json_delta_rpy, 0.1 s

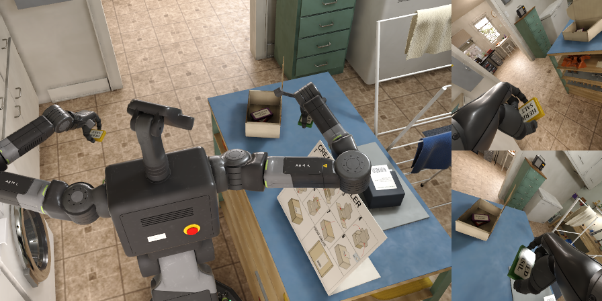R 273 -556 281, 4 -3 -100, 81 -59 5, 46, tips 14 5 124, 15 88 126, 6 45 62, -10 43 56, -22 41 51. L 438 197 249, 6 -9 -99, -86 49 -9, 24, tips 16 -21 124, 16 -75 125, 6 -45 63, -10 -43 56, -22 -42 51. Base. Camera -839 -16 1412, 67 -14 -73, -25 -97 -4

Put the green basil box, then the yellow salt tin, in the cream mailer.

{"right": {"position": {"x": 18.6, "y": 20.1, "z": -1.5}, "rotation": {"roll": -0.1, "pitch": -0.2, "yaw": 1.9}, "grip": 0.33}, "left": {"grip": 0.09}}
